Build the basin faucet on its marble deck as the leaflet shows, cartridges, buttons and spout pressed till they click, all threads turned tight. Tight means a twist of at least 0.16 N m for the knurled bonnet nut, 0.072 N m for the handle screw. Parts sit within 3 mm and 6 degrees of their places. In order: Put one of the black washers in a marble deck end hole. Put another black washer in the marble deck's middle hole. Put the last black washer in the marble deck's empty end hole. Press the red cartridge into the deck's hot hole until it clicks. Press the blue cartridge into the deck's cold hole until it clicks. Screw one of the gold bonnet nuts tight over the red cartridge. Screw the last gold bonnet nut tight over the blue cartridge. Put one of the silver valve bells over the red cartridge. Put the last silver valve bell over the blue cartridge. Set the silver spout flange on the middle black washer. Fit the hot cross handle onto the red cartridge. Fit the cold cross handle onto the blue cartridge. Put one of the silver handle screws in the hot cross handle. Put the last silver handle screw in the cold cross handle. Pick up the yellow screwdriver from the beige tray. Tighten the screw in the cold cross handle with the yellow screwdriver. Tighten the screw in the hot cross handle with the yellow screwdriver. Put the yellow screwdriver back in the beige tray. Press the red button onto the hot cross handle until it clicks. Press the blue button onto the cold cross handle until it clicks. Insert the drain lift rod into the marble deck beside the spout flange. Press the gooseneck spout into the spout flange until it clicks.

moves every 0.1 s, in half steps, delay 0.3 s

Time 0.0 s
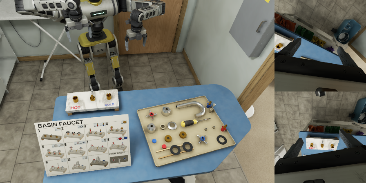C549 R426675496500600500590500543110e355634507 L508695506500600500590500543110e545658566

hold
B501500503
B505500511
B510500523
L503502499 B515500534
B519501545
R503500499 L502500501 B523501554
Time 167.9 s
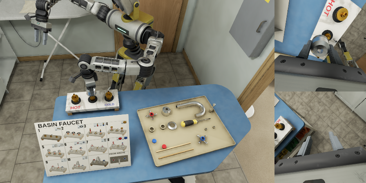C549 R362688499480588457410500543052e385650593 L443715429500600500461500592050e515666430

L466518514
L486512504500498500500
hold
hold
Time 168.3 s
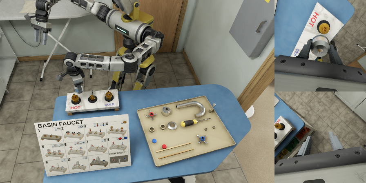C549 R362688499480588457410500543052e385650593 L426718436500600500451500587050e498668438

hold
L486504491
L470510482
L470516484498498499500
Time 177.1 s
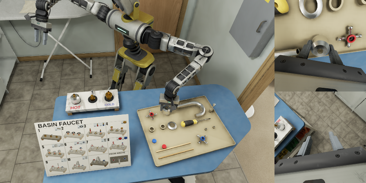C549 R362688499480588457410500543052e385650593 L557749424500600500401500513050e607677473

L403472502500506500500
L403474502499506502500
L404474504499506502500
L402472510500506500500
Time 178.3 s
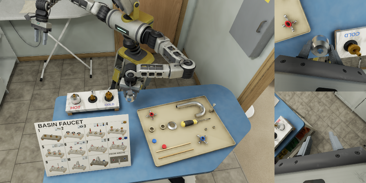C549 R362688499480588457410500543052e385650593 L499727431500600500403501525050e573672435

L421474548499506502500e412476486
L429478544499506502500e418476492
L448490531
L468502519500502500500
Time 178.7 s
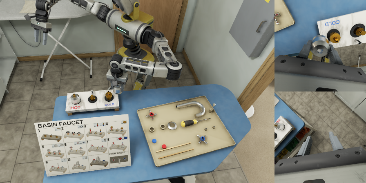C549 R362688499480588457410500543052e385650593 L481721441500600500405500530050e554668428

L487504508
L497502503
L500500500
hold
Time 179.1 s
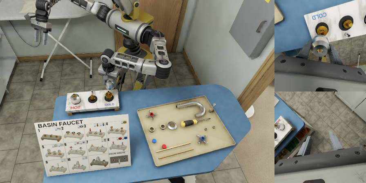C549 R362688499480588457410500543052e385650593 L470720447500600500405500532050e540665427

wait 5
L495504484
L490510467
L490516467
L493516477500500500500
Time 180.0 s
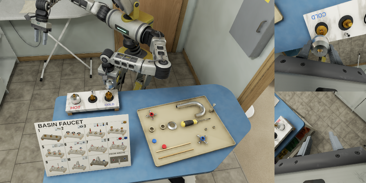C549 R362688499480588457410500543052e385650593 L470720447500600500405500532050e540665427

L495514490
L499514497
L500518500
L500522500
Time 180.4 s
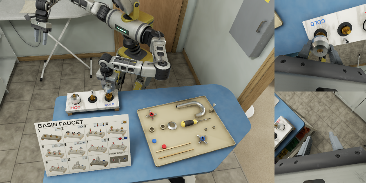C549 R362688499480588457410500543052e385650593 L469723441500600500405500532050e539667426

L500526500
L500528500
L500530500
L500528500
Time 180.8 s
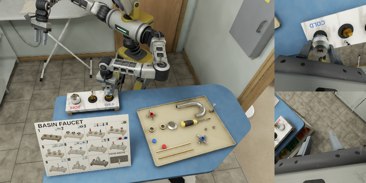C549 R362688499480588457410500543052e385650593 L468727440500600500405500532050e539669426

L500530500
L500528500
L500526500
L499520502
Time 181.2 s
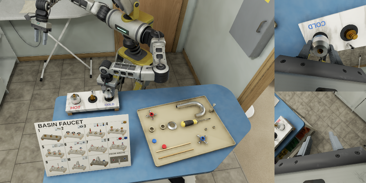C549 R362688499480588457410500543052e385650593 L468734440500600500405500532050e539672426

hold
L500502500
hold
hold
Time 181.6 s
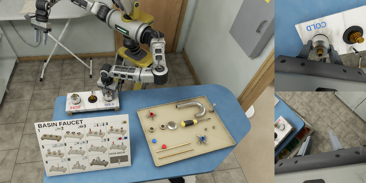C549 R362688499480588457410500543052e385650593 L468740440500600500405500532050e538675426

L500500500500500500515
hold
hold
hold
L500496500
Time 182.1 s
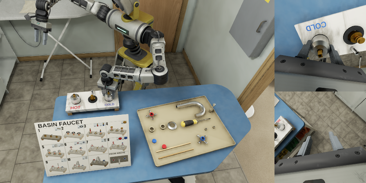C549 R362688499480588457410500543052e385650593 L468740440500600500405500532065e538675426

L500476500
L503454499
L515432494e518462502
L530422487500502500500e535464503
L557446474500506500500e563480506
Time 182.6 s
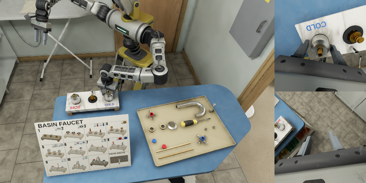C549 R362688499480588457410500543052e385650593 L468738440500600500405500532065e538674426

L583480464501508498500
L595504460501508498500
L596512458500508500500
L596514458500510500500
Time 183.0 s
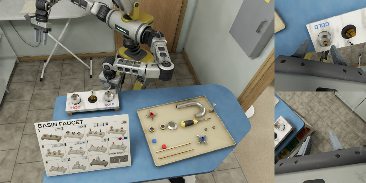C549 R362688499480588457410500543052e385650593 L475724437499600500406500534065e547668427

L595514460501510498500
L595518460501508498500
L596520458500508500500
L594520457500510500500
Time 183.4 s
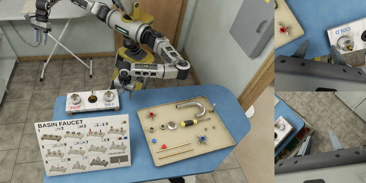C549 R362688499480588457410500543052e385650593 L496726429499600500408500540065e568671433

L593522459501510498500
L593524459499508497500
L591526458498508499500
L591528458500510500500
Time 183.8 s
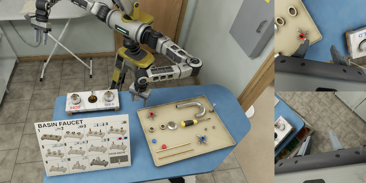C549 R362688499480588457410500543052e385650593 L517730420499600500411499547065e585674443

L593530461500510500500
L593530461500508500500
Re500498500 L591530460498508499500e520506528
L586530461498508499500e516508522
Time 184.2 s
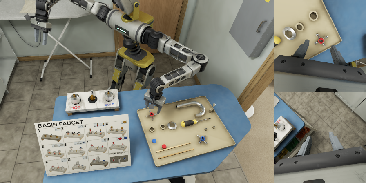C549 R362688499480588457410500543052e385650593 L537735411500600500415500552065e596676453

L579528463500508500500
L559528475500506500500
L534524486498504499500
L515514494
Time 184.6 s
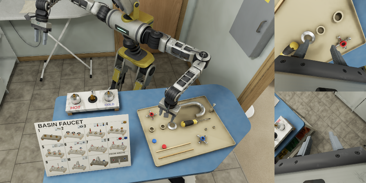C549 R362688499480588457410500543052e385650593 L557742403500600500418500558065e600676460

hold
L500500500
L500500500
L500504500
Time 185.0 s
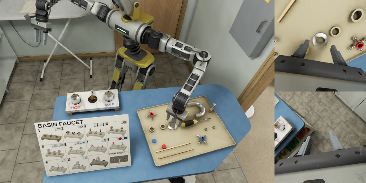C549 R362688499480588457410500543052e385650593 L566747400500600500420500560065e601676461

L499518502
L499532502
L499538502
L499538502
L500530500
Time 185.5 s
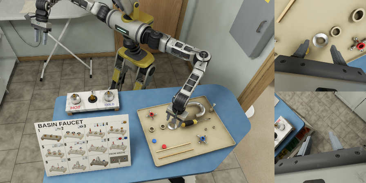C549 R362688499480588457410500543052e385650593 L566749400500600500420500560065e601676461

L500520500
hold
L500502500
hold
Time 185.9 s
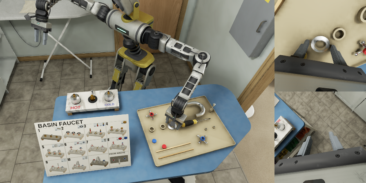C549 R362688499480588457410500543052e385650593 L566756400500600500420500560065e600676459

L500500500500500500484
hold
hold
hold
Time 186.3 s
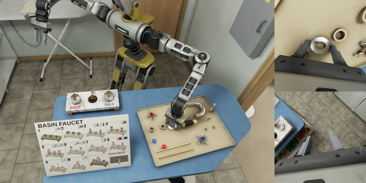C549 R362688499480588457410500543052e385650593 L566758400500600499420500560065e599676459

hold
L500500500501500498490
hold
L500500500500500500500
hold
L498488499
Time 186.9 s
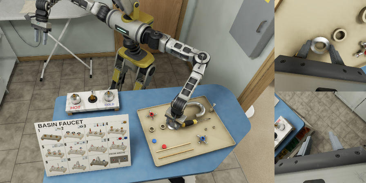C549 R362688499480588457410500543052e385650593 L566758400500600500420500560055e599676459

L497468501
L481446506
L458434514
L434438521
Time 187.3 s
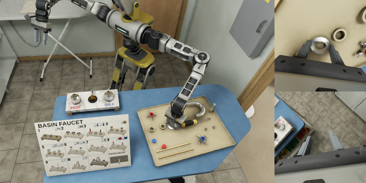C549 R362688499480588457410500543052e385650593 L566757400500600500420500560055e600676459

L417454528502498501500
L408466531
L405470532
L405472534500498500500
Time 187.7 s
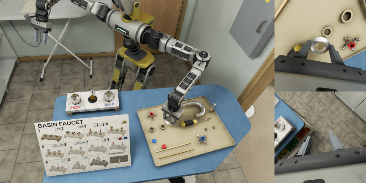C549 R362688499480588457410500543052e385650593 L557744403500600499420501560055e600676460

L405472534
L405472532
Re500498500 L405472532e447488451
L403474532500498500500
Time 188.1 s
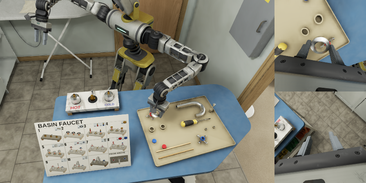C549 R362688499480588457410500543052e385650593 L537737409500600500419500559055e595676452

L403474532
L405478534
L405478534
L403480534500498500500
